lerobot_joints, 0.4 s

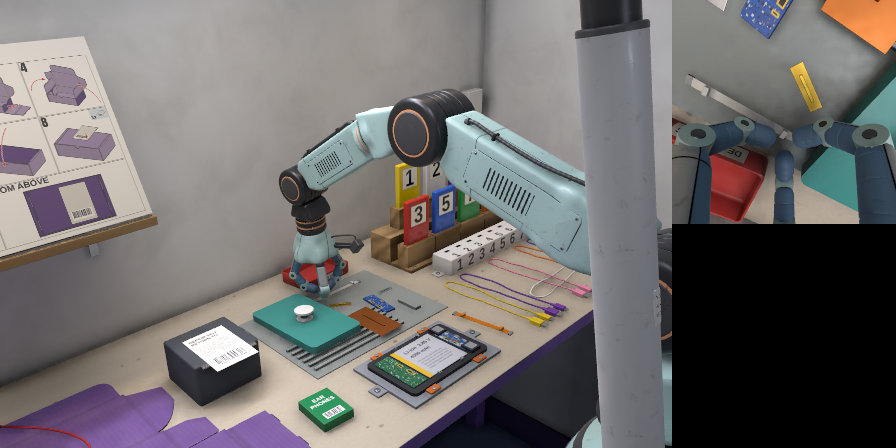R joints 1 52 60 -7 59 -86, 627 -37 816, 0 -11 -99, 3 99 -11, 18, tips 0 -17 132, 14 9 132, -14 9 132. Torso joints 230. Base. Camera -254 700 1426, 69 -62 -37, -68 -73 -5
{"j1.pos": 0.8, "j2.pos": 52.4, "j3.pos": 59.6, "j4.pos": -7.1, "j5.pos": 58.7, "j6.pos": -85.6, "grip.pos": 13, "thumb_x.pos": 0.0, "thumb_y.pos": -17.2, "thumb_z.pos": 132.5, "index_x.pos": 14.3, "index_y.pos": 8.8, "index_z.pos": 132.1, "middle_x.pos": -14.3, "middle_y.pos": 8.6, "middle_z.pos": 132.1, "t1.pos": 230.5, "forward.pos": 0.0, "left.pos": 0.0, "turn_left.pos": 0.0}

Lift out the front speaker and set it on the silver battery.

{"j1.pos": 0.8, "j2.pos": 51.9, "j3.pos": 59.5, "j4.pos": -7.0, "j5.pos": 59.2, "j6.pos": -85.7, "grip.pos": 14, "thumb_x.pos": 0.0, "thumb_y.pos": -20.3, "thumb_z.pos": 132.5, "index_x.pos": 17.3, "index_y.pos": 10.4, "index_z.pos": 132.1, "middle_x.pos": -17.6, "middle_y.pos": 10.1, "middle_z.pos": 132.1, "t1.pos": 230.5, "forward.pos": 0.0, "left.pos": 0.0, "turn_left.pos": 0.0}
